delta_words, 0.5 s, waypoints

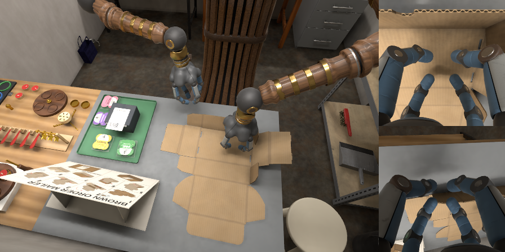R -19 761 590, 18 96 -21, 55 -27 -79, 31, tips 0 -26 179, 25 0 179, 0 25 179, -26 0 179. L 169 815 397, 0 100 0, 83 0 56, 50, tips 0 35 179, 34 0 179, 0 -34 179, -35 0 179. Base. Camera 862, -3 86 50, 100 4 0

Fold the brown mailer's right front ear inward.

R left 7 down 71 near 45 tipaway 0 open 1i500500500m500500500r500500500 L left 1 down 36 away 2 tipaway 0 open 1i500500500m500500500r500500500 B500500500
